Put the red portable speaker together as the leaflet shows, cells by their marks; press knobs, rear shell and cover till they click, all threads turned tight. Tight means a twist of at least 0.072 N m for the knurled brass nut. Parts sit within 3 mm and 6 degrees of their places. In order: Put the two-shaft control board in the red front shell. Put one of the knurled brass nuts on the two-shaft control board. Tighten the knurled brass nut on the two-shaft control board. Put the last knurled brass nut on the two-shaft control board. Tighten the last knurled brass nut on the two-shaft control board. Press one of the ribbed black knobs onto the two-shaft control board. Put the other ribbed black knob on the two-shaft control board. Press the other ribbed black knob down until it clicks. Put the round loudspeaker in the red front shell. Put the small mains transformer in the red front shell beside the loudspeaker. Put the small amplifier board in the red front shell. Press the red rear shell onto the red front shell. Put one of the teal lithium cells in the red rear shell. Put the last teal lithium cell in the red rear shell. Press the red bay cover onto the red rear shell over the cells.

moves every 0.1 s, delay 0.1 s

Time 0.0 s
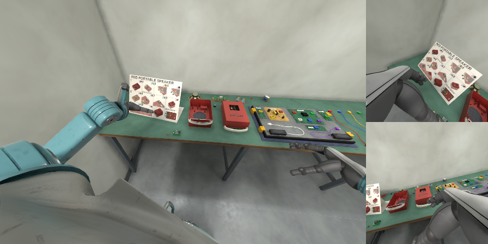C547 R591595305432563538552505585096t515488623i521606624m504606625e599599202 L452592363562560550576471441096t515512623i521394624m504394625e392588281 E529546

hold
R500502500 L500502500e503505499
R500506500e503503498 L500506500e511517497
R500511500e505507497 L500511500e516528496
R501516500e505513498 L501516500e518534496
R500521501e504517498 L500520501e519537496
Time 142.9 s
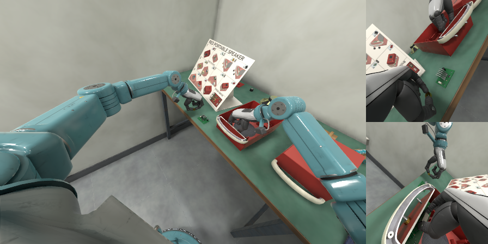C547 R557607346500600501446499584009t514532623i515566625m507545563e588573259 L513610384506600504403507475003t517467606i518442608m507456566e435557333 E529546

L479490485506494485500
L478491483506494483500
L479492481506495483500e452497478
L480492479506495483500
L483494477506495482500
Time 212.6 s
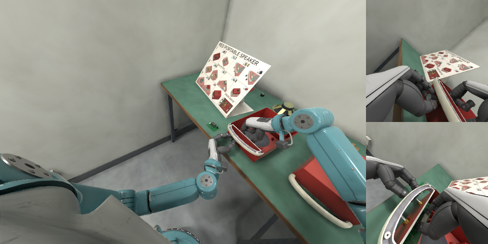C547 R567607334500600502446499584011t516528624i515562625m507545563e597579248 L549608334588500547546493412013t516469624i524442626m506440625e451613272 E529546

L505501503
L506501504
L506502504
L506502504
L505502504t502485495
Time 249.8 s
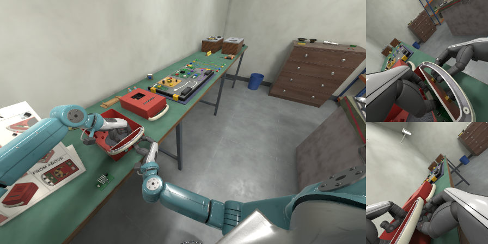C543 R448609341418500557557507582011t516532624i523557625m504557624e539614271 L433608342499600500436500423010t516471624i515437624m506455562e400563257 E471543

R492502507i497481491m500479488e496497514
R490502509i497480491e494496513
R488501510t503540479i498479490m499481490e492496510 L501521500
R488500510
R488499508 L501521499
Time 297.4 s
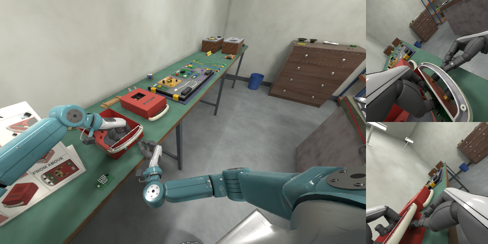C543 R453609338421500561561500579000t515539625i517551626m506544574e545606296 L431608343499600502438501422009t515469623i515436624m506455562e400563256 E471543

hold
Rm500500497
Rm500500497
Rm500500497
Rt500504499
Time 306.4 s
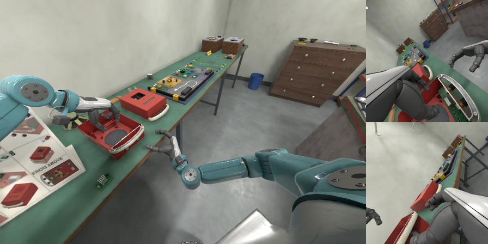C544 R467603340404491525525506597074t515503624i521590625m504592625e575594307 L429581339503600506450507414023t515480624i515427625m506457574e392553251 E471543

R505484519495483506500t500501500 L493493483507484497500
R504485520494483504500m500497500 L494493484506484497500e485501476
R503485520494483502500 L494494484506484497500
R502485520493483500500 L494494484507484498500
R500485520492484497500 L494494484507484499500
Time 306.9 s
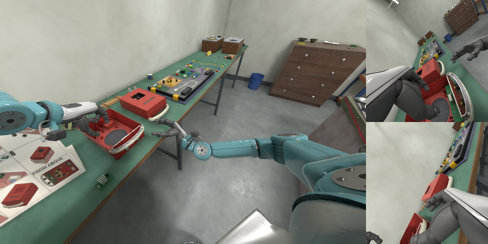C544 R469594350402482495492517598071t515504624i521590625m504590625e584582314 L425578331505598520478520405023t515480624i515427625m506457574e383555237 E471543

R500484521491486494500 L494494484507483499500
R499483521490487492500e501483511 L494494484507483499500
R499484520491490490500e499471517 L494494485506485500500
R499486520491493488500e497463520 L495494487506486501500
R499484520492496486500e495460519 L495494487506486501500
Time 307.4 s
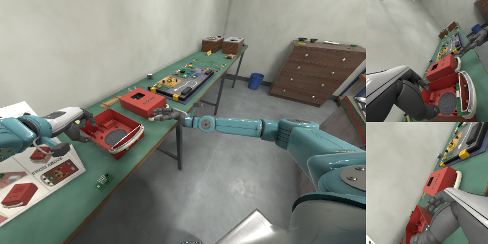C544 R469586359404490473471534590071t515504624i521590625m504590625e586571320 L422574323498594533507533406023t515480624i515427625m506457574e380558229 E471543

R497483519492496483500 L496495487506486501500
R497483520496499482500 L496496490504489501500
R496486518499500482500 L498498494502494500500
R496487516503501482500 L499499497501497500500
R496489512506501484500
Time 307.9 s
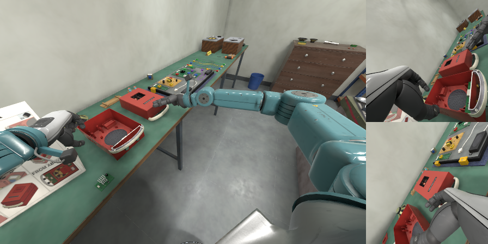C544 R468579369406515469480550584071t515504624i521590625m504590625e581553329 L419571317489591540525542413023t515480624i515427625m506457574e380560228 E471543

R496490511510501488500
R496491510513499492500
R496492509515499493500
R495493508515499494500
R495492507513501492500
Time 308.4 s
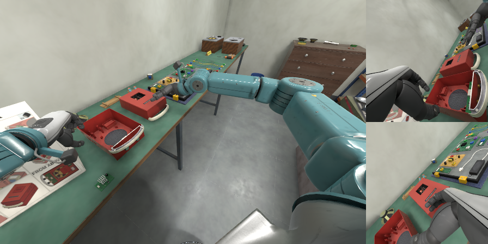C544 R466574375412540475490536593071t515504624i521590625m504590625e576546331 L419571317488591540526542413023t515480624i515427625m506457574e380560228 E471543

R495493508511503488500
R495493507509504485500
R495493507508504484500e481482505
R495493506507503483500
R495493506507501483500
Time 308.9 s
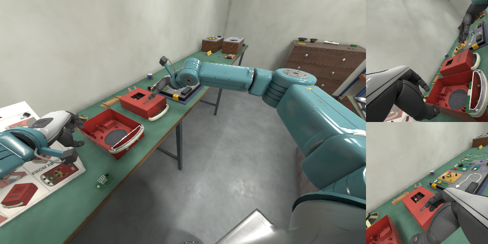C544 R464571380425565490501516599071t515504624i521590625m504590625e567538334 L419571317488591540526542413023t515480624i515427625m506457574e380560228 E471543

R495495505506499483500
R495495505506498482500
R495495505506498483500
R495495504506498485500
R496497503504499488500
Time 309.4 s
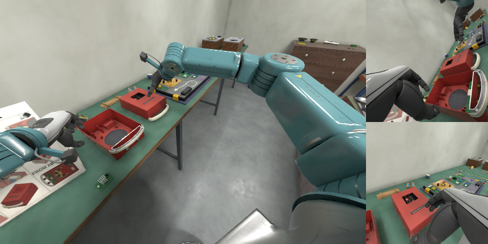C544 R462569383446584497503505600071t515504624i521590625m504590625e557532335 L419571317488591540526542413023t515480624i515427625m506457574e380560228 E471543

R497498502503499492500
R498499501501499496500
hold
R500500500500500500500
hold
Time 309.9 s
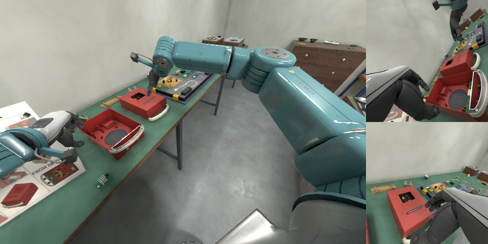C544 R461568384458591500501501600071t515504624i521590625m504590625e551530335 L419571317488591540526542413023t515480624i515427625m506457574e380560228 E471543

hold
B501498503
B503492509
R500501500 B505484518
B508477527
B512470535
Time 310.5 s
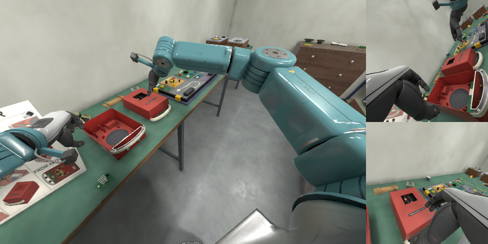C544 R461568384458591500501500600071t515504624i521590625m504590625e551530335 L419571317488591541526542413023t515480624i515427625m506457574e380560228 E471543

B515463543
B517458550
B519453556
B521448562
B523444567
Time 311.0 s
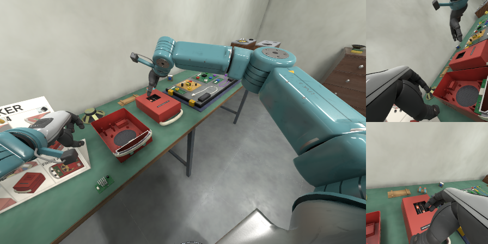C544 R461568384458591500501500600071t515504624i521590625m504590625e552530332 L419571317488591541526542413023t515480624i515427625m506457574e378560229 E471543

B524441571
B526438574
B527436576
B528436577
B528436577
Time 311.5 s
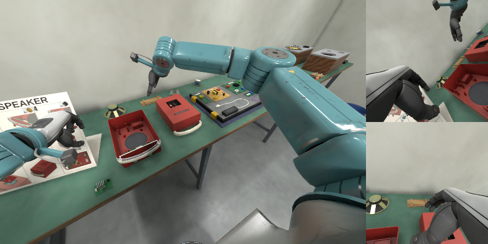C544 R461569384458591500501501600071t515504624i521590625m504590625e550530335 L419571317488591541526542413023t515480624i515427625m506457574e380560228 E471543

B527436577
B526437575
B525440572
B524443569
B522446565
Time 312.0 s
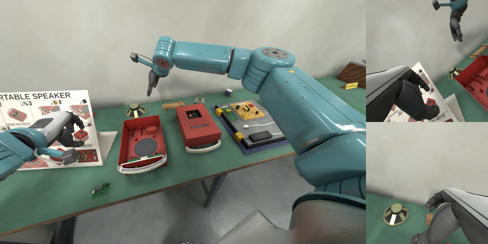C544 R461569384458591500501501600071t515504624i521590625m504590625e552530331 L419571317488591541526542413023t515480624i515427625m506457574e378560229 E471543

B520450559
B518456552
B515462546
B513468539
B510474531
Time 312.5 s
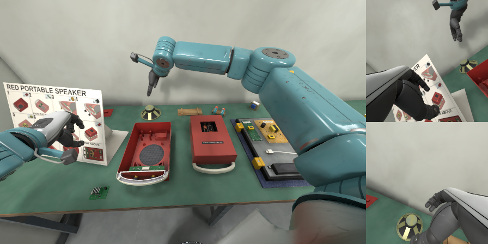C544 R461569384458591500501501600071t515504624i521590625m504590625e551530332 L419571317488591540526542413023t515480624i515427625m506457574e379560228 E471543

B507481522
B504488513
B501495505
hold
hold
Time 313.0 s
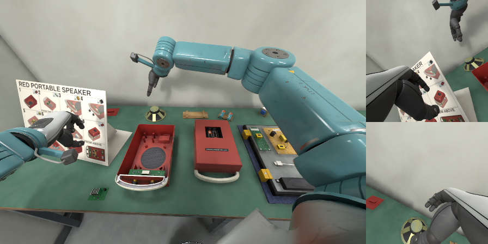C544 R461569384458591500501500600071t515504624i521590625m504590625e551530335 L419571317488591540526542413023t515480624i515427625m506457574e380560228 E471543

hold
hold
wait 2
R499504502500502500500
R499510506500504500500
R498520511500508500500
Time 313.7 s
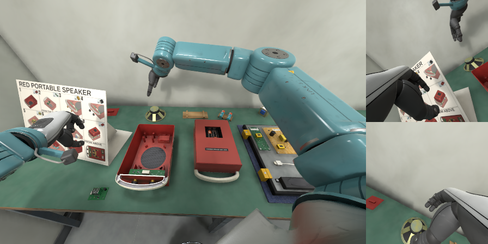C544 R461569385458591501502500600071t515504624i521590625m504590625e550530335 L419571317488591540526542413023t515480624i515427625m506457574e380560228 E471543

R497527517500512500500
R495535520500514500500
R494538522501515500500
R494537519501513500500
R495534514501510500500e475515495
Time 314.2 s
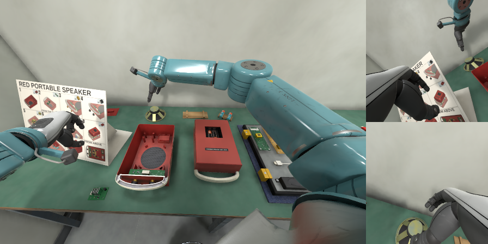C544 R459584394459591509523501597071t515504624i521590625m504590625e540538334 L419571317488591540526542413023t515480624i515427625m506457574e380560228 E471543

R496528509501506500500
R496522505
R497515502
R498509501
R499504500
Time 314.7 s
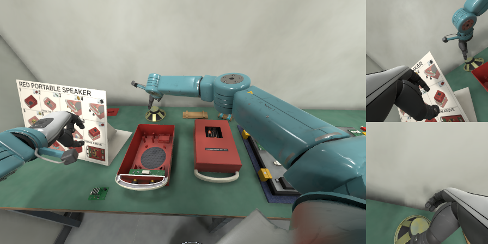C544 R457598398460591514532500595071t515504624i521590625m504590625e532545332 L419571317488591540526542413023t515480624i515427625m506457574e380560228 E471543

hold
hold
hold
R500503500
R499507500
R499513500
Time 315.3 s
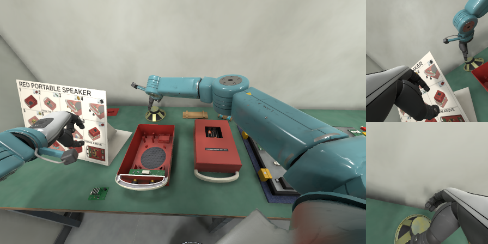C544 R457600399460591514532500595071t515504624i521590625m504590625e531546332 L419571317488591540526542413023t515480624i515427625m506457574e380560228 E471543

R500517500500501500500
R501518500
R500516500500500500500
R499511500
R500507500
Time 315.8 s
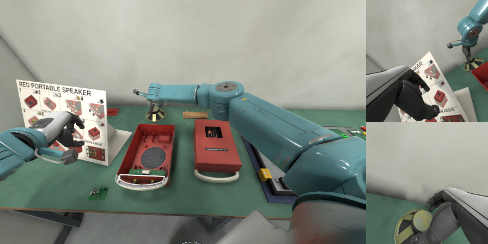C544 R457608399460591514533500594071t515504624i521590625m504590625e529550331 L419571317488591540526542413023t515480624i515427625m506457574e380560228 E471543

hold
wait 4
R500499500
hold
hold
hold
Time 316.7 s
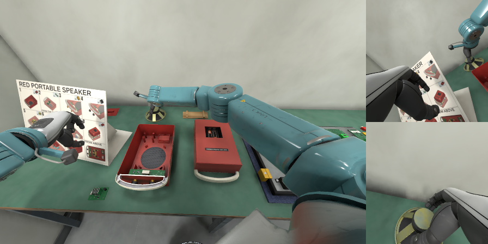C544 R457609398460591514533500594071t515504624i521590625m504590625e529551331 L419571317488591540526542413023t515480624i515427625m506457574e380560228 E471543

Rt500506500i500495500m500495500
hold
Ri500495500m500495500
Rt500505500i500495500m500495500
Rt500505500i500495500m500495500
Ri500495500m500495500
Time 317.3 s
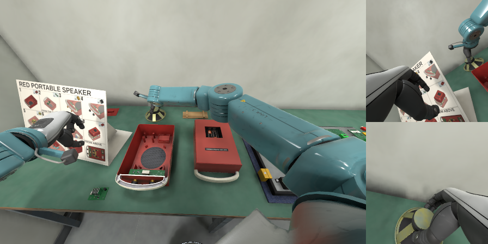C544 R457609399460591514533500594057t515511624i521583625m504583625e529551331 L419571317488591540526542413023t515480624i515427625m506457574e380560228 E471543

Rt500499500i500495500m500495500
Ri500499500m500495500
Rt500511499i500493499m500497499
Rt501526496i499487498m500494498
Rt502535492i499480496m500491497
hold
Rt503534491i500478495m500488497
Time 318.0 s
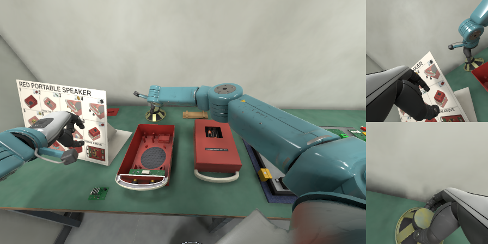C544 R457609398460591514533500594049t515515624i521578625m504579625e529551331 L419571317488591540526542413023t515480624i515427625m506457574e380560228 E471543

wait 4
R500498500
R500495500
R500489500
R500483499
R500476496500498500500e509484504
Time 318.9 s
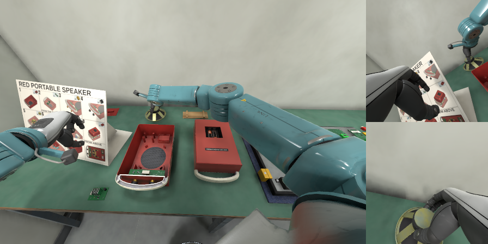C544 R457607398460591514533500594049t515515624i522578625m504579625e530549331 L419571317488591540526542413023t515480624i515427625m506457574e380560228 E471543

R501469490500495500500e515479507
R503463482500491500500
R503462473500486500500
R503463465500483500500
R503465459500482500500
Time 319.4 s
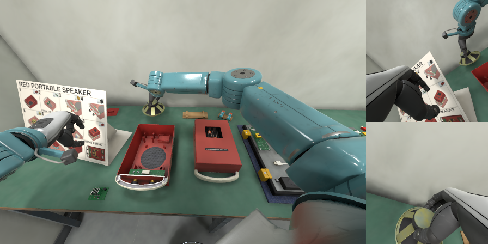C544 R457590389458591508517499598049t515515624i522578625m504579625e544539335 L419571317488591540526542413023t515480624i515427625m506457574e380560228 E471543

R505471454499481500500e532482502
R505477451499480500500e530485500
R505484449500480500500e526491499
R505488447500481500500e524494498
R506495446499481500500e522498498
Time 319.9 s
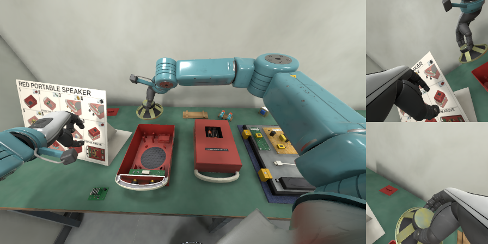C544 R460578366458591495486499599049t515515624i522578625m504579625e557533335 L419571317488591540526542413023t515480624i515427625m506457574e380560228 E471543

R507499446499480500500e520498497
R507505447500480500500
R507509448500481500500
R507518454499483500500
R507524464499485500500
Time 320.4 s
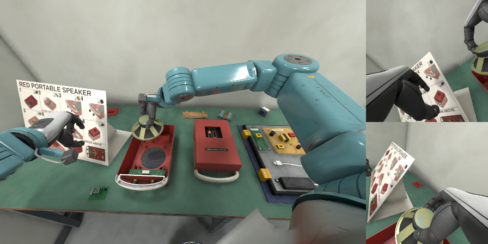C544 R464579338462591482453499588049t515515624i522578625m504579625e567534334 L419572317488591540526542413023t515480624i515427625m506457574e380560228 E471543

R505531476499490500500e506514500
R503534487500494500500
R501534495
R500530499
R500523500
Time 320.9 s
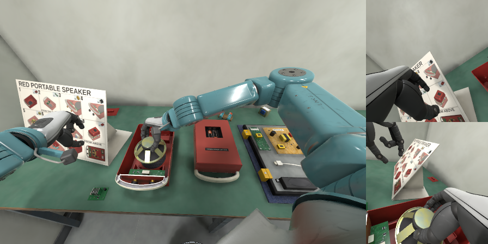C544 R466595326466591475439499579049t515515624i522578625m504579625e569542334 L419571317488591540526542413023t515480624i515427625m506457574e380560228 E471543

R500516500
R500509500
R500504501
R500501501
hold
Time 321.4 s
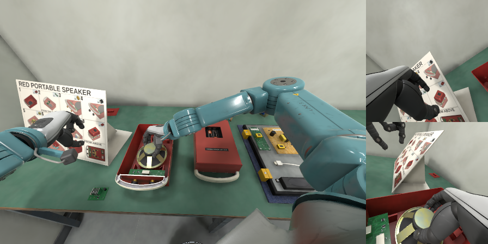C544 R466603326466591475439499579049t515515624i522578625m504579625e569547333 L419571317488591540526542413023t515480624i515427625m506457574e380560228 E471543

hold
hold
R501500500500500499500
R502501500
R502502501500501499500
R501502501
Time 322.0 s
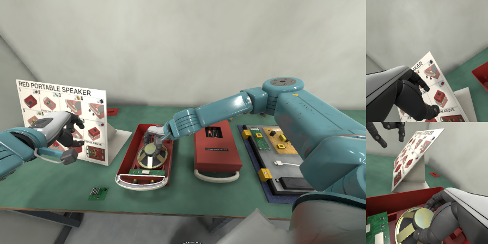C544 R467604326467591475439499580049t515515624i522578625m504579625e569547333 L419571317488591540526542413023t515480624i515427625m506457574e380560228 E471543

R500501500
hold
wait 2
R500500500
R500501500t504533491i498477495m501488497
R500503500
